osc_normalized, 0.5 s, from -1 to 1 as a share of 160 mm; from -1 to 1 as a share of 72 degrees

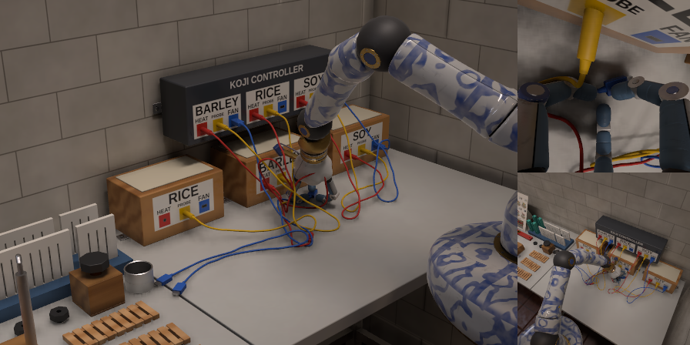R 664 -46 807, 34 -31 -89, -27 -94 23, 20, tips 0 -17 132, 16 9 133, -16 9 133. Base. Camera -499 1107 1548, 70 -60 -38, -65 -76 -1

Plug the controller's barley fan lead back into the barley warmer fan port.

[-0.118, -0.162, 0.004, 0.000, 0.001, 0.113, 0.70, 0.000, -0.006, -0.002, 0.000, 0.000, 0.000, 0.000, 0.000, 0.000, 0.000, 0.000, 0.000]
